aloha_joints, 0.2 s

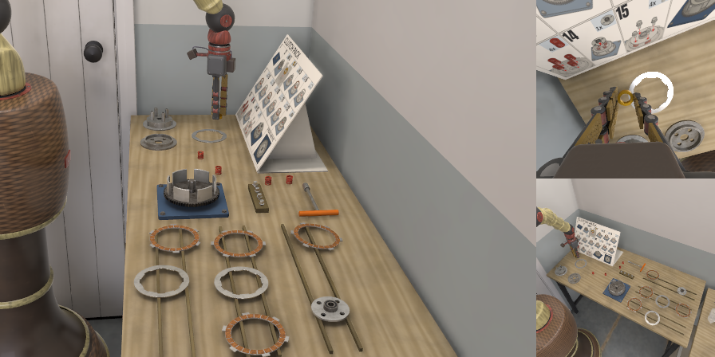R joints -25 31 31 81 1 37 37, 593 267 881, 0 1 -100, -22 -97 0, 28. Torso joints 279. Base. Camera 556 -1539 1544, 10 89 -44, 99 -8 6
[-0.438, 0.548, 0.543, 1.405, 0.013, 0.641, 0.653, 0.21, 0.279, 0.000, 0.000, 0.000]

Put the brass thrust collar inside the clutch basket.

[-0.350, 0.471, 0.574, 1.490, 0.003, 0.609, 0.573, 0.18, 0.279, 0.000, 0.000, 0.000]
